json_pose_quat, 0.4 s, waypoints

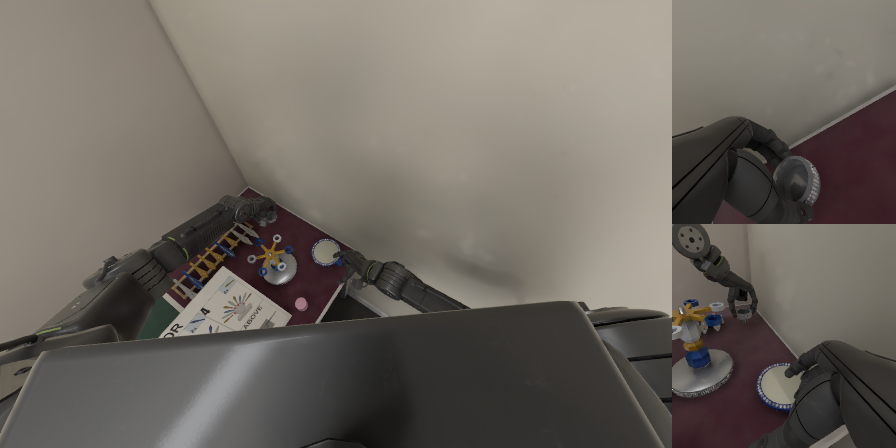R 331 -30 113, -6 60 -80, 100 10 0, 49, tips 13 -2 105, 12 82 106, 6 37 63, -9 34 56, -18 33 50. L 574 203 63, 0 0 -100, -91 41 0, 39, tips 13 -9 104, 20 -61 106, 5 -60 105, -8 -34 51, -17 -33 46. Base. Head -5 61. Camera 119 -6 781, 48 -4 -88, -9 -100 0
{"right": {"position": [0.331, -0.030, 0.113], "rotation": [0.236, -0.636, -0.703, -0.213], "gripper": 0.049, "thumb": [0.013, -0.002, 0.105], "index": [0.012, 0.082, 0.106], "middle": [0.006, 0.037, 0.063], "ring": [-0.009, 0.034, 0.056], "little": [-0.018, 0.033, 0.050]}, "left": {"position": [0.574, 0.203, 0.063], "rotation": [0.002, 0.542, -0.840, 0.001], "gripper": 0.039, "thumb": [0.013, -0.009, 0.104], "index": [0.020, -0.061, 0.106], "middle": [0.005, -0.060, 0.105], "ring": [-0.008, -0.034, 0.051], "little": [-0.017, -0.033, 0.046]}, "base": [0.000, 0.000, 0.000], "head": [-0.086, 1.064]}

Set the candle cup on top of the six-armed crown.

{"right": {"position": [0.370, 0.064, 0.079], "rotation": [0.289, -0.623, -0.677, -0.265], "gripper": 0.048, "middle": [0.006, 0.037, 0.062], "ring": [-0.009, 0.034, 0.055]}, "left": {"position": [0.519, 0.204, 0.159], "rotation": [0.001, 0.586, -0.810, 0.002], "gripper": 0.024, "thumb": [0.014, -0.025, 0.102], "index": [0.019, -0.053, 0.104], "middle": [0.005, -0.052, 0.103], "ring": [-0.008, -0.033, 0.049], "little": [-0.017, -0.033, 0.044]}}
